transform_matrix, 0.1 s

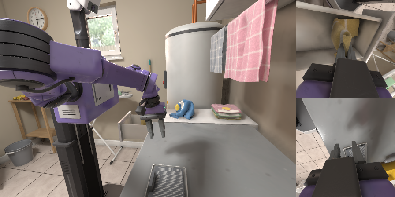R 426 -156 951, 14 -1 -99, 99 -2 14, 36. L 253 294 851, -39 1 -92, -92 2 40, 11. Base. Camera 508 -629 1222, -22 94 -25, 98 21 -6
right matrix: 0.024 0.990 0.136 0.426 1.000 -0.023 -0.007 -0.156 -0.004 0.136 -0.991 0.951; gripper: 0.036
left matrix: -0.024 -0.918 -0.395 0.253 -1.000 0.021 0.011 0.294 -0.002 0.395 -0.919 0.851; gripper: 0.011
base: 0.000 0.000 0.000

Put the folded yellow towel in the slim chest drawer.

left matrix: -0.024 -0.971 -0.239 0.278 -1.000 0.024 0.002 0.293 0.004 0.239 -0.971 0.825; gripper: 0.007
